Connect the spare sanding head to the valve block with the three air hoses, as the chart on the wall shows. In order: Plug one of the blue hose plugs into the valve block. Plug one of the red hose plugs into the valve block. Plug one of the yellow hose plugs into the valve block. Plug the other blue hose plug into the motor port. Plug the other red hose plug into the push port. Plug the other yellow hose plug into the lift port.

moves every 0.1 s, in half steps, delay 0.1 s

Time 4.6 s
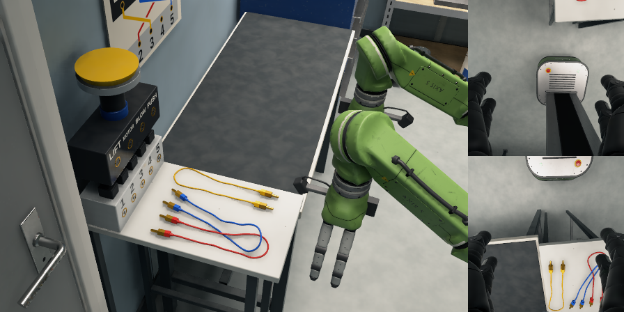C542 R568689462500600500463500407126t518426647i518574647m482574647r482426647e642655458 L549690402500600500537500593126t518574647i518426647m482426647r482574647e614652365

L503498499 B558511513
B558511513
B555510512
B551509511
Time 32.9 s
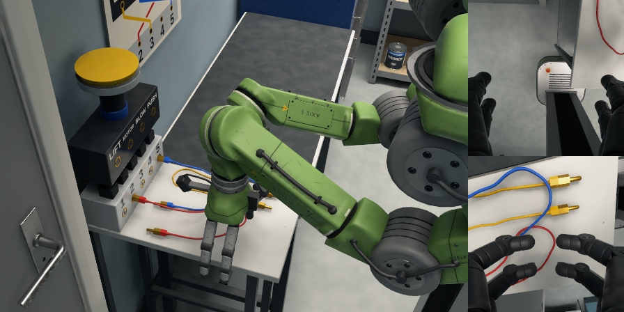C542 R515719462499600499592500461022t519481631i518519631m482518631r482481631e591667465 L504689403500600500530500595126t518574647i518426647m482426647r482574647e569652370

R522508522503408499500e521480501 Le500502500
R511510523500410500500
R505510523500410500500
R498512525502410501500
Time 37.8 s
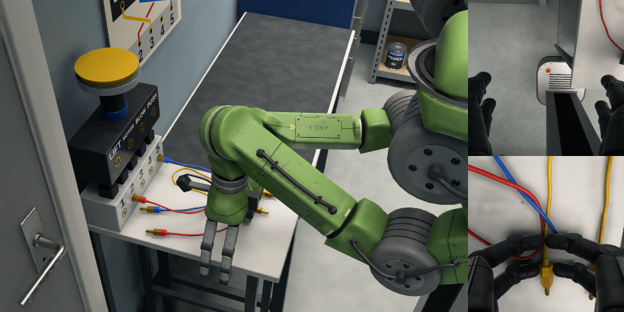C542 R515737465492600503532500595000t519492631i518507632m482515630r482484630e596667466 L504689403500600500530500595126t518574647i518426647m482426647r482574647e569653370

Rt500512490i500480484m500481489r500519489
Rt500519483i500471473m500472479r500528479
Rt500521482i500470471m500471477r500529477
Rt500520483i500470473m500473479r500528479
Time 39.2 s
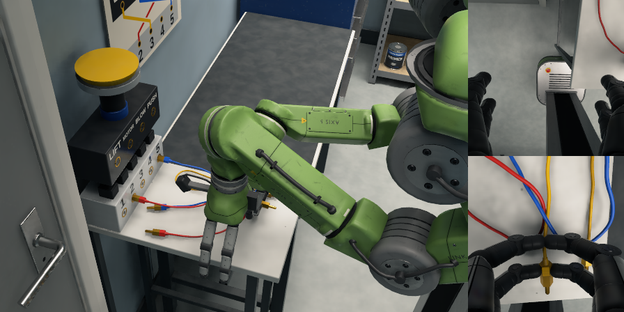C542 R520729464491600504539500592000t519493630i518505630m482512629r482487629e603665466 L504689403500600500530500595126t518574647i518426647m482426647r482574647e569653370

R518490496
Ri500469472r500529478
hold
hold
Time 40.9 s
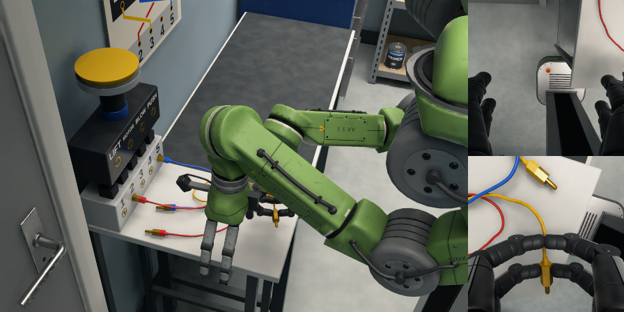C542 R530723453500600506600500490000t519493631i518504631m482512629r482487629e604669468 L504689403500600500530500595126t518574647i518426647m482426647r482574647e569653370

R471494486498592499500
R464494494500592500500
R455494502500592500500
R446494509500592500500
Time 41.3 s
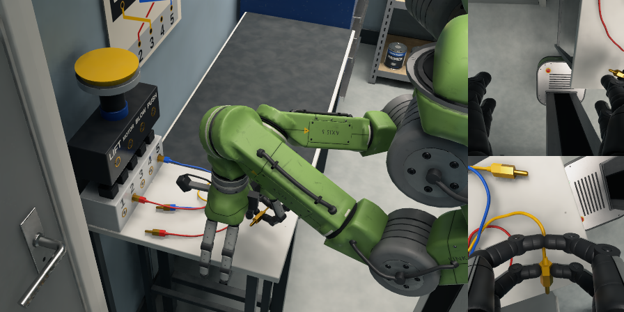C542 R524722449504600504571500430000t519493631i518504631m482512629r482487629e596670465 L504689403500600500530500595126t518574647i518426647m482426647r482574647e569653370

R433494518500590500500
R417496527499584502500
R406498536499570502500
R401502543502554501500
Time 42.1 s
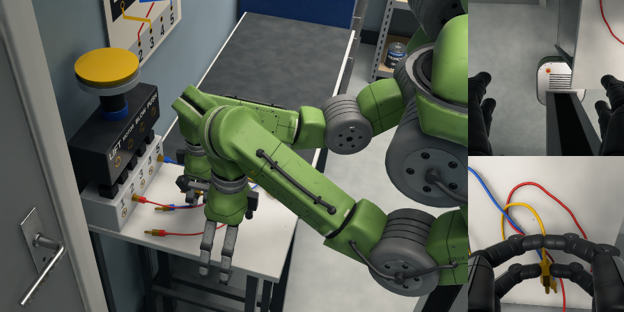C542 R488723462507600499480500402000t519493631i518504630m482511629r482487629e561670465 L504689403500600500530500595126t518574647i518426647m482426647r482574647e569653370

R431520530499510502500r500530477
R446520522499504502500
R472514509t499522481
hold
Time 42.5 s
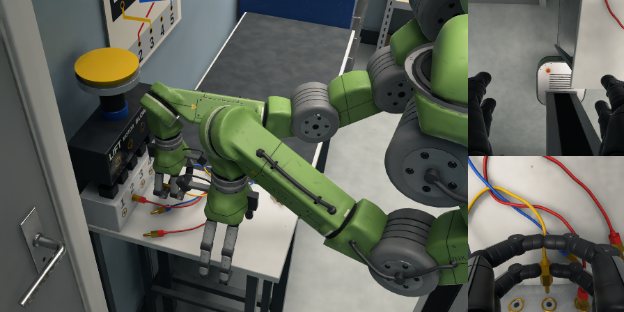C542 R473727469507600498470500405000t519493631i518504630m482511629r482487629e546665467 L504689403500600500530500595126t518574647i518426647m482426647r482574647e569653370

R503500499501498504500
Rm500471477
Rt501522481
hold
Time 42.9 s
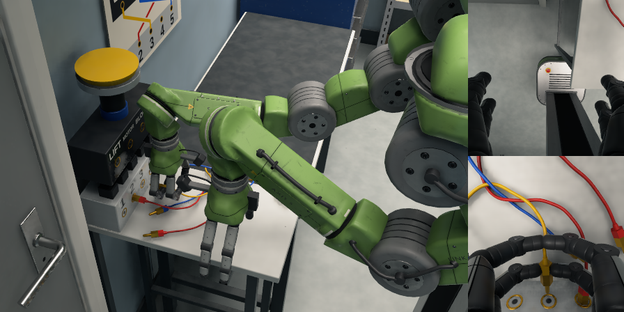C542 R471728469505600498470500405000t518493632i518503630m482511629r482487629e546665467 L504689403500600500530500595126t518574647i518426647m482426647r482574647e569653370

hold
hold
hold
hold
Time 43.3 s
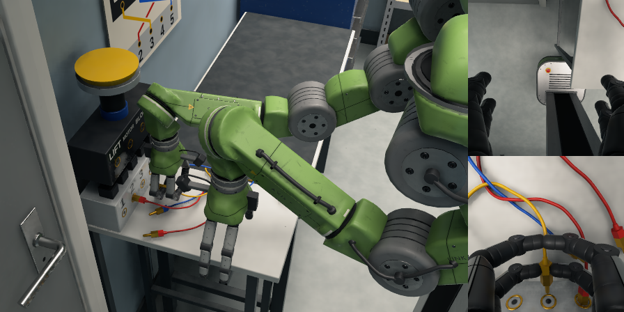C542 R471728469505600498470500405000t518493632i518503630m482511629r482487629e546665467 L504689403500600500530500595126t518574647i518426647m482426647r482574647e569653370

hold
R491500501502504501500
R482500503502506501500
R478500503
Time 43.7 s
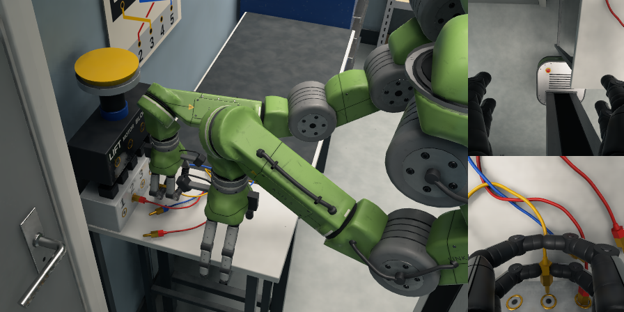C542 R471728469505600499469500405000t518493632i518503630m482511629r482487629e545664467 L504689403500600500530500595126t518574647i518426647m482426647r482574647e569653370

R482500504499502502500
R488498504501500504500
R492496504502500507500
R495496503503500509500
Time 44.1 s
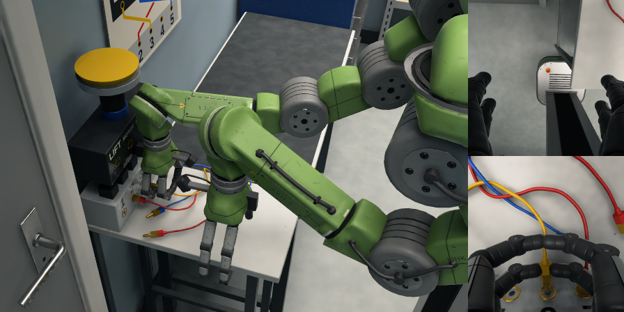C542 R466728470504600499468500405000t518493632i518503630m482511629r482487629e541662468 L504689403500600500530500595126t518574647i518426647m482426647r482574647e569653370

R495496503503500509500
R495496503502500507500
Ri500470472
hold
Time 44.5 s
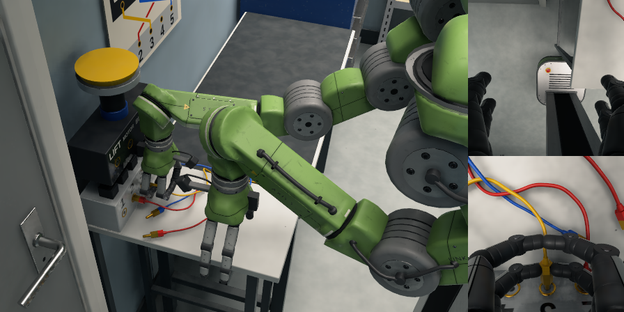C542 R466728470499600501468500405000t518493632i518503630m482512630r482488630e543664467 L504689403500600500530500595126t518574647i518426647m482426647r482574647e569653370

hold
R490496505
R481496506
R472494509m500470476
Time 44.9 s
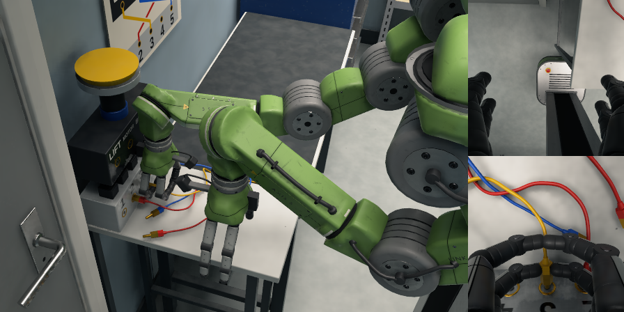C542 R464728470498600501468500405000t518493632i518503630m482512630r482488630e543664467 L504689403500600500530500595126t518574647i518426647m482426647r482574647e569653370

R471494511
R471492511
Rt500522480
Rr500530476
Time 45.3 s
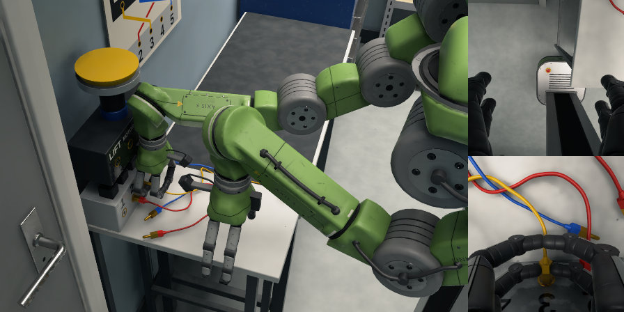C542 R462728471499600500468500405000t518493632i518503630m482511630r482487630e539661468 L505689403500600500530500595126t518574647i518426647m482426647r482574647e569653370

hold
hold
R490496505
R497496503
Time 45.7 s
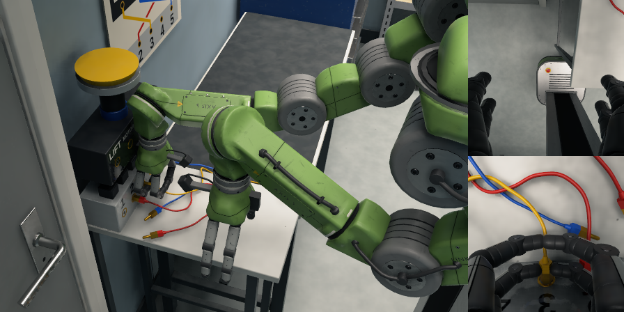C542 R462728471498600500468500405000t518493632i518503630m482511630r482487630e539661468 L505689403500600500530500595126t518574647i518426647m482426647r482574647e569653370

R504496501
R509496499
Rm500470475
hold
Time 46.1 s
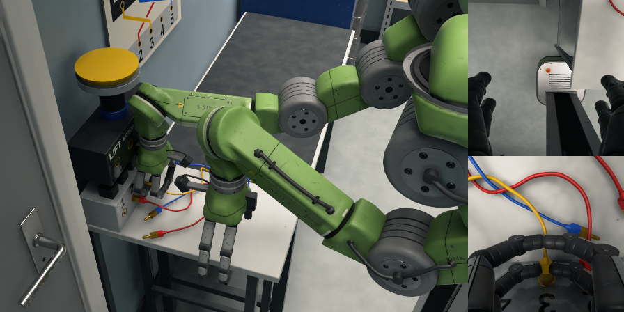C542 R462728471498600501468500405000t518493632i518503630m482512630r482488630e541662468 L503690403500600500530500595126t518574647i518426647m482426647r482574647e569653370

R507498498
hold
hold
hold
R504498499
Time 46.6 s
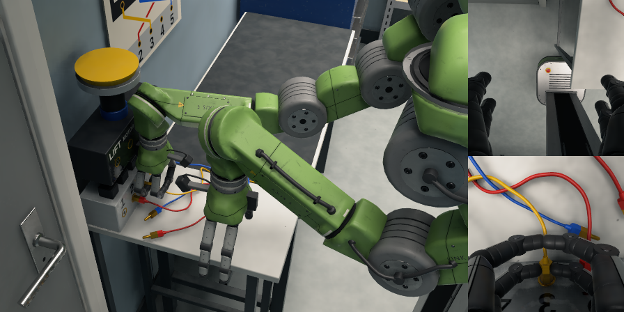C542 R462728471498600501468500405000t518493632i518503630m482512630r482488630e541662468 L504689403500600500530500595126t518574647i518426647m482426647r482574647e569653370

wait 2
R504498499
Rt500521482i500472474m500472477r500529478
Rt500511489i500484486m500481487r500519487
Rt500496498i500504497m500498497r500503497
Rt500489498i500515500m500507500r500494500
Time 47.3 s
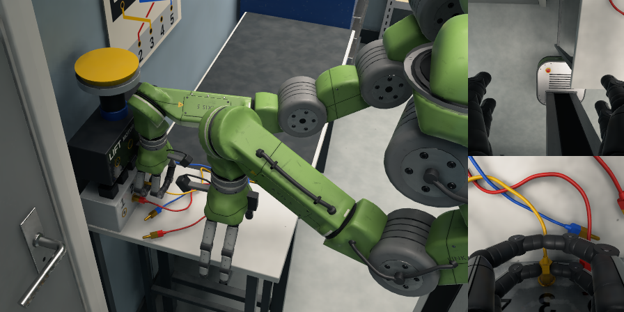C542 R462728471498600501468500405000t518493632i518503630m482512630r482488630e541662468 L504689403500600500530500595126t518574647i518426647m482426647r482574647e569653370

Rt500488499i500518501m500508500r500493500
Rt500491501i500515503m500508501r500493501
Rt500497501i500506501m500505501r500496501
Rr500499500
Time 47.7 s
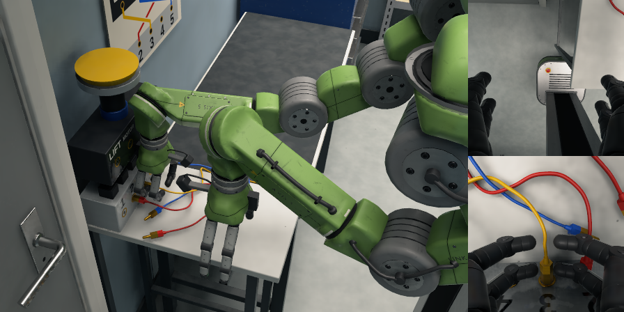C542 R463728471498600501468500405021t518481630i518518630m482516630r482482630e541662468 L504689403500600500530500595126t518574647i518426647m482426647r482574647e569653370

Ri500499500m500504501r500501500
hold
R507490498500498500500
R523470493500494500500m500505502
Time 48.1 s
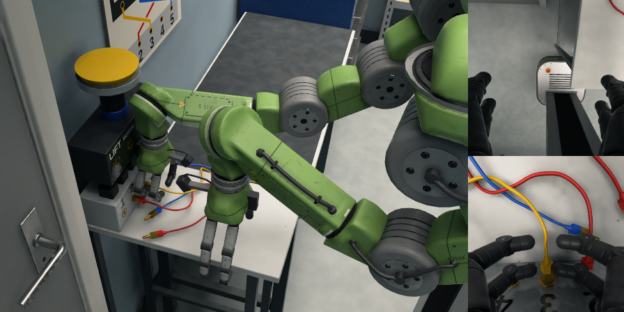C542 R463728471498600501467500405022t518481631i518519630m482517630r482481630e541662468 L504689403500600500530500595126t518574647i518426647m482426647r482574647e569653370

R545458492500486500500m500502501
R575462491501470498500m500499500
R597474494501456498500
R608486498501448498500
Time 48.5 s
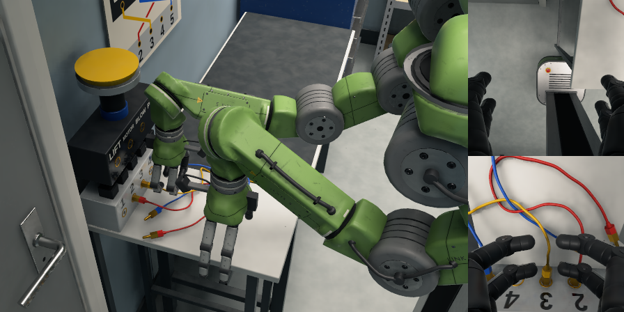C542 R474720469497600500483500401021t518481631i518518630m482520631r482482630e550666467 L504690403500600500530500595126t518574647i518426647m482426647r482574647e569653370

R608494498501446498500m500498500
R608496498501446496500m500499500
R606498499499446496500
R606498499499444496500
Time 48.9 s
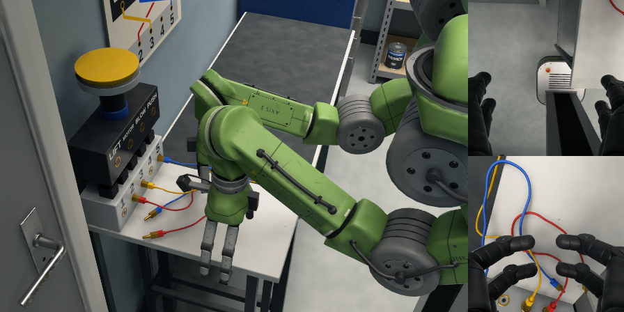C542 R496719469497600500521500402021t518481631i518518630m482519631r482482630e571672466 L504689403500600500530500595126t518574647i518426647m482426647r482574647e569653370

R605498501501440496500
R604500505501432498500
R597502511501424498500
R585504516501418498500
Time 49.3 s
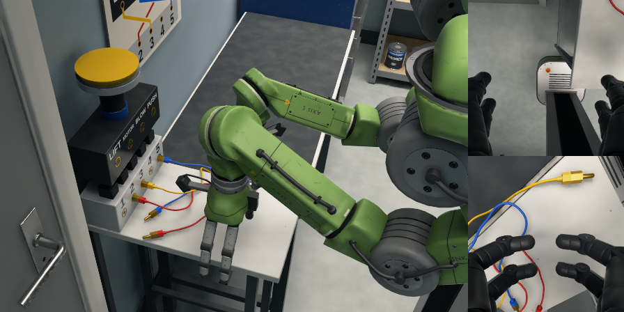C542 R518718470498600499563500422021t518481631i518518630m482519631r482482630e592672466 L504689403500600500530500595126t518574647i518426647m482426647r482574647e569653370

R571506520503414497500
R556508523503414497500
R542510527501416498500
R528512528501416498500
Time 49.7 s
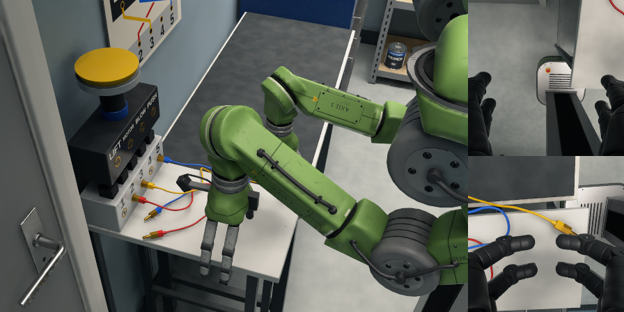C542 R532720475500600500596500474021t518481631i518518630m482519631r482482630e606669464 L504689403500600500530500595126t518574647i518426647m482426647r482574647e569653370

R517514531502414501500
R506514532502414501500
R501512530502420501500
R498512525502434501500
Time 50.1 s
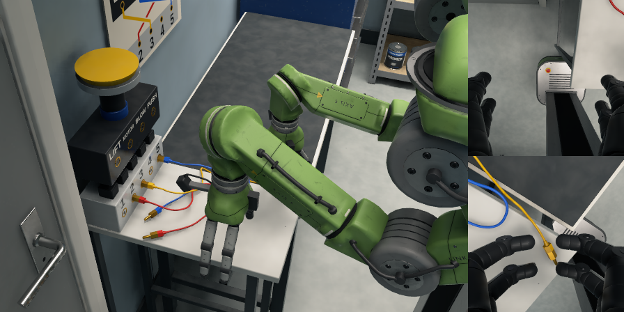C542 R534723481500600500594500535021t518481631i518518630m482519631r482482630e609666463 L504689403500600500530500595126t518574647i518426647m482426647r482574647e569653370

R497508516502454501500
R497504508500478500500
hold
hold
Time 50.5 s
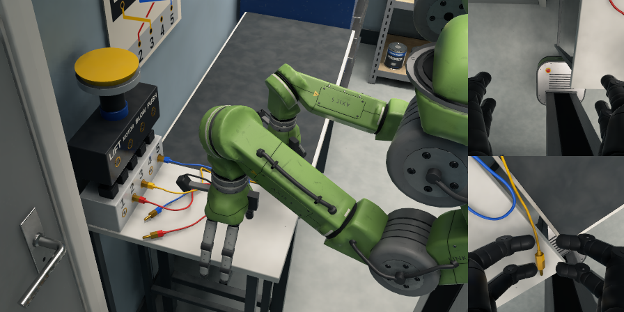C542 R534724484500600500581500559021t518481631i518518630m482519631r482482630e607666462 L504689403500600500530500595126t518574647i518426647m482426647r482574647e569653370

R503514486502498501500
R503532473502494501500
R501542471500494500500
R499540478499496502500
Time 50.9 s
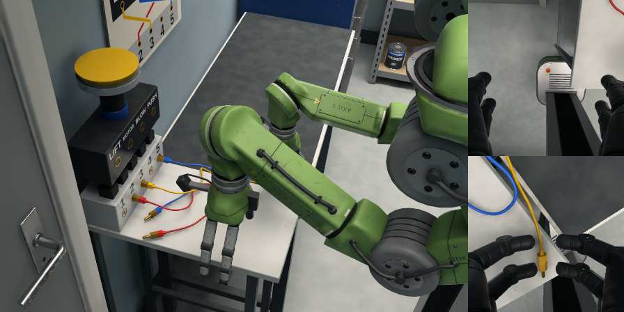C542 R534729481500600501579499561021t518481631i518518630m482519631r482482630e608667463 L504689403500600500530500595126t518574647i518426647m482426647r482574647e569653370

R500534487499498502500
R502526494
R501522498
R502520501
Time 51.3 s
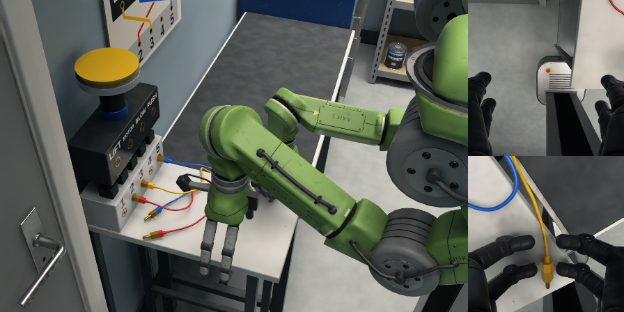C542 R534736479500600501578500562021t518481631i518518630m482519631r482482630e609669463 L504689403500600500530500595126t518574647i518426647m482426647r482574647e569653370

R502512501
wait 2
Rr500500501
hold
Rr500499501
Rt500502500i500498500m500498501r500502501
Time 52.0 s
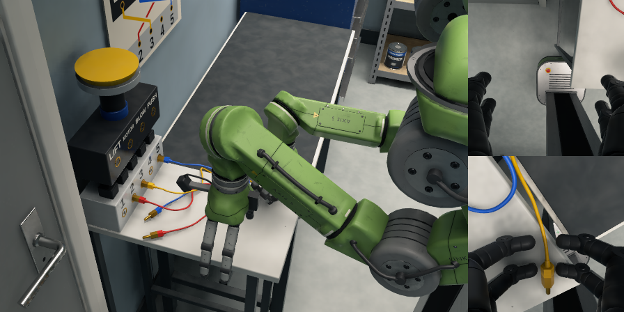C542 R533737479499600500578500562021t518482630i518518630m482518630r482482630e609670463 L504689403500600500530500595126t518574647i518426647m482426647r482574647e569653370

Rt500505500i500495500m500496501r500504501
hold
Ri500495500m500496500r500504500
Rt500503500i500495500m500496500r500504500
Ri500495500m500501500r500500501
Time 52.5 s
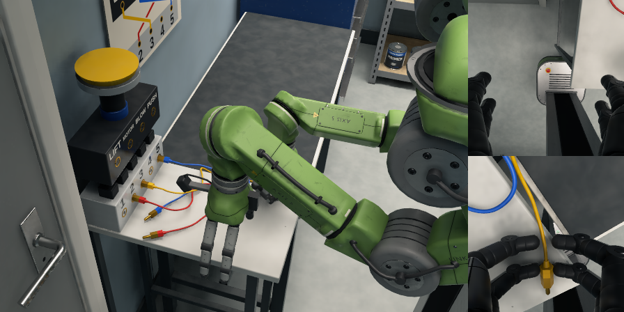C542 R533737479499600500578500562011t518486630i518514631m482515630r482485630e609670463 L504689403500600500530500595126t518574647i518426647m482426647r482574647e569653370

Rt500503501i500501500m500501501
Rt500503501
Rt500503501i500501499
Rt500503501
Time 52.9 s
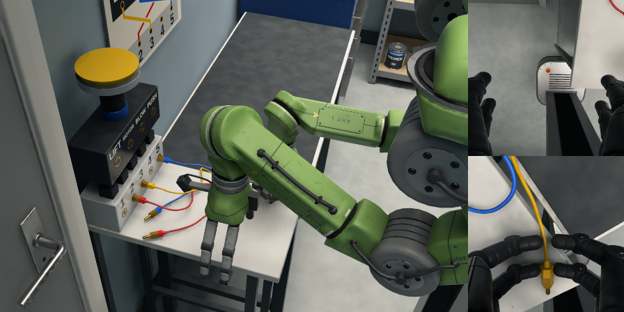C542 R533737479499600500578501562008t518490630i518514631m482516630r482486630e609670463 L504689403500600500530500595126t518574647i518426647m482426647r482574647e569653370

Rt500503501
Rt500503500
Rt500503500
Rt500503500
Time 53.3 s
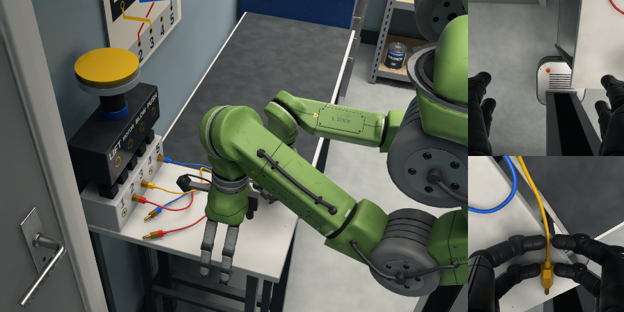C542 R533737479499600501578500562005t518493630i518514631m482516630r482486630e609670463 L504689403500600500530500595126t518574647i518426647m482426647r482574647e569653370

hold
Rt500503500
hold
Rt500503500
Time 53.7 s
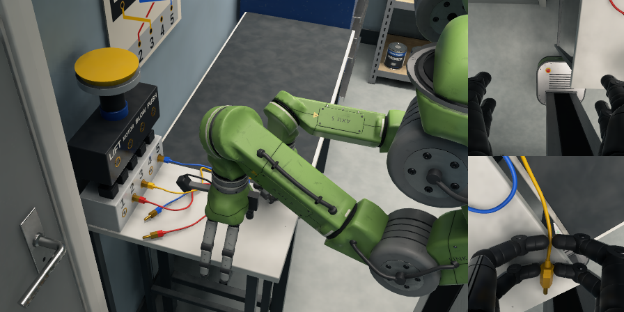C542 R533737479499600500578500562002t518496630i518514631m482516630r482486630e609670463 L504689403500600500530500595126t518574647i518426647m482426647r482574647e569653370

Rt500503500
Rt500502498i500493497m500494498r500506498
Rt500510491i500480488m500481489r500518489
Rt500517485i500471478m500472480r500528479
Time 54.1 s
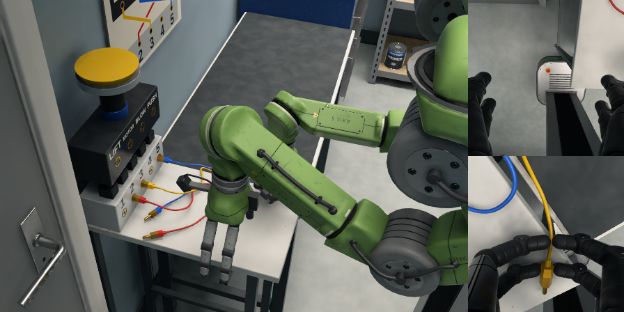C542 R533737479499600501578500562000t518498630i518514630m482515630r482487630e609670463 L504689403500600500530500595126t518574647i518426647m482426647r482574647e569653370

Rt500518484i500470476m500471478r500529477
Ri500473478
Rt500516486i500473479m500472481r500528479
Rr500527481
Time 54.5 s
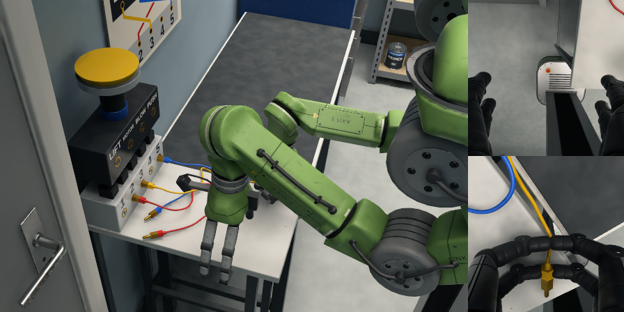C542 R534738479499600501578500562000t518500628i518510628m482512627r482490627e609670463 L504689403500600500530500595126t518574647i518426647m482426647r482574647e569653370

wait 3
Rr500527480
hold
hold
R508492488500498500500
R515484473500496500500
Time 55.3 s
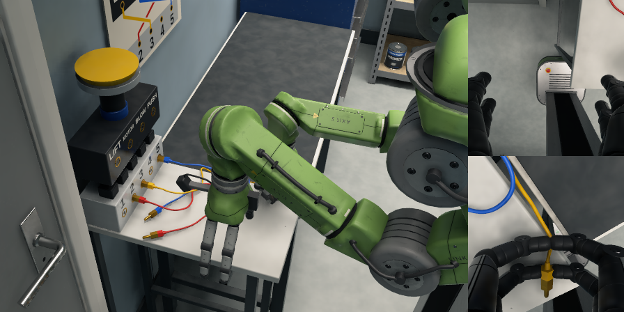C542 R534738479499600501578500562000t518500628i518510628m482512627r482490628e609670463 L504689403500600500530500595126t518574647i518426647m482426647r482574647e569653370

R520486458500496500500
R522494448500494500500
R520498441
R511500441500500500500
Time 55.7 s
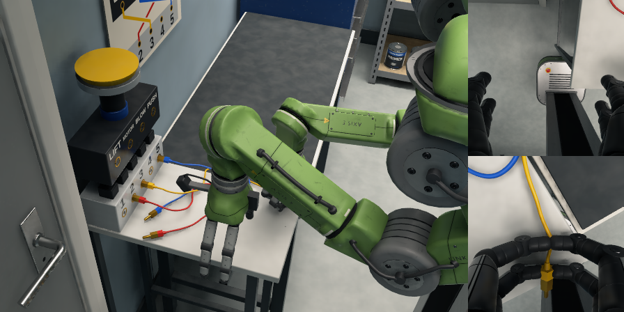C542 R538735469499600501576500565000t518500628i518510628m482512627r482490628e614669464 L504689403500600500530500595126t518574647i518426647m482426647r482574647e569653370

R499500441498506499500
R486498441498512499500
R477498444498516499500t500517486
R473500447500518500500
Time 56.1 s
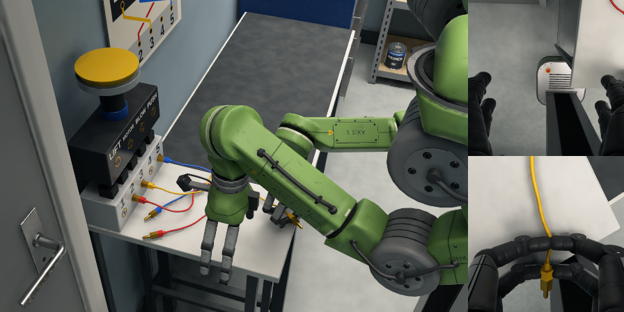C542 R537735457500600501579500561000t518500628i518510628m482511627r482490627e614670468 L504689403500600500530500595126t518574647i518426647m482426647r482574647e569653370

R473500447498518499500
R473500449497518501500
R475498456499516502500
R480498464500512500500
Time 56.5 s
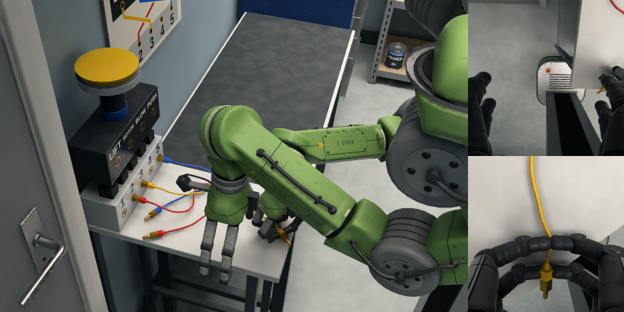C542 R531736446500600501587500550000t518500628i518510628m482511627r482491627e606672468 L504689403500600500530500595126t518574647i518426647m482426647r482574647e569653370

R490498480
hold
hold
hold
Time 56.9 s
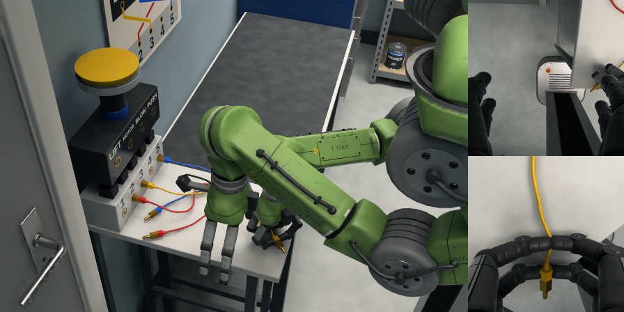C542 R529735442500600501589499546000t518500628i518510628m482511627r482491627e602673467 L504689403500600500530500595126t518574647i518426647m482426647r482574647e569653370

hold
hold
hold
hold
hold
Ri500472478
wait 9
Rt501517486
hold
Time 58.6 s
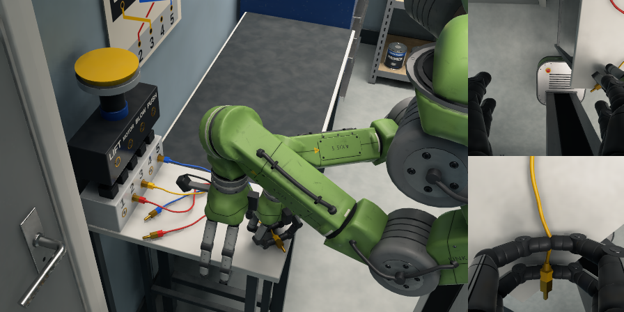C542 R529735442500600501588500547000t518500628i518510629m482510627r482492627e602673467 L504689403500600500530500595126t518574647i518426647m482426647r482574647e569653370

hold
Rr500525481
Rm500474482r500526481
R501500498500502500500
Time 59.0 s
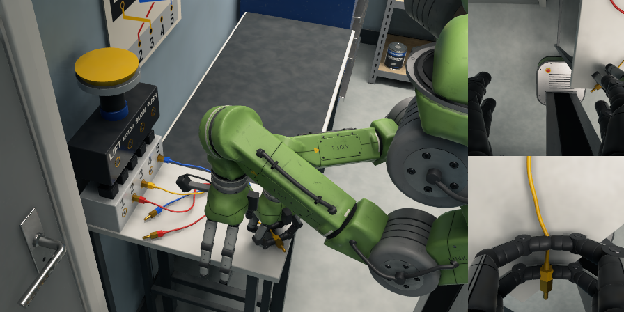C542 R529735442500600501588500547000t519500628i518510629m482510627r482491627e602673467 L504689403500600500530500595126t518574647i518426647m482426647r482574647e569653370

R496502501500512500500m500474481
R489504503500526500500m500473480r500527479
R485504501500530500500i500472478
R487502502499528502500
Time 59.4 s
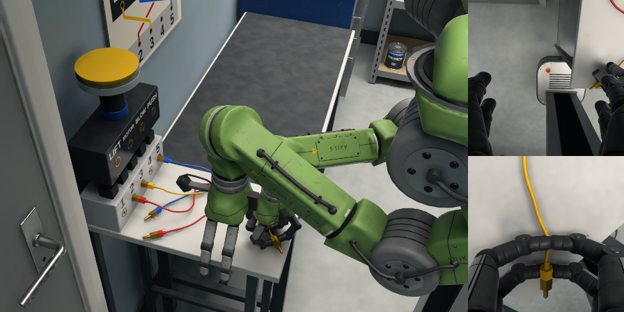C542 R528736442500600501592500538000t519500628i518510629m482511628r482490629e601673467 L504689403500600500530500595126t518574647i518426647m482426647r482574647e569653370

R493502502499518502500
R498500499
hold
R502498501500500500500
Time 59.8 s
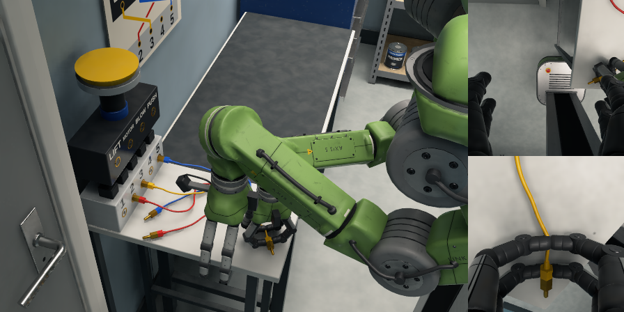C542 R526737443500600500597500525000t519500628i518510629m482511628r482490629e599674466 L504689403500600500530500595126t518574647i518426647m482426647r482574647e569653370

hold
Rt500512490i500477484m500477485r500523483
R501500498t500497498i500491494m500491495r500509493
Rt500484504i500506501m500504502r500495500
